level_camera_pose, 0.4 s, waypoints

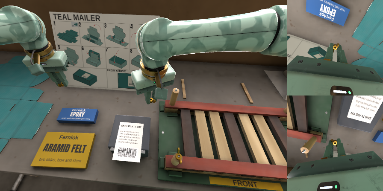R 25 359 266, -1 100 1, -93 -1 -36, 13. L -306 368 348, -1 100 -1, -100 -1 -8, 13. Base. Head 5 52. Camera 1292, 0 79 62, 100 0 0
R506590316499600501407499464013 L424592337499600499400499492013 B500500500 E500500

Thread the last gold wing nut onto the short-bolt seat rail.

R534578310500600500427500432000 L455587332500600499400500492000 B500501500
